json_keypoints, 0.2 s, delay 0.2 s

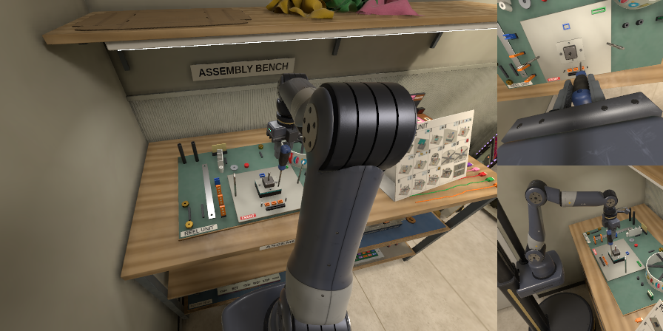R 496 -106 242, -1 1 -100, 11 -99 -1, 31. Base. Camera 20 133 688, 70 -18 -70, -25 -97 0
{"arm": {"points": [497.5, -106.8, 361.9, 493.2, -80.7, 242.0, 499.1, -131.4, 241.7]}, "base": [0.0, 0.0, 0.000]}

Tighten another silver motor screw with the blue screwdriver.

{"arm": {"points": [490.5, -66.0, 362.1, 474.3, -52.6, 242.1, 505.6, -80.2, 242.1]}, "base": [0.0, -0.1, 0.000]}
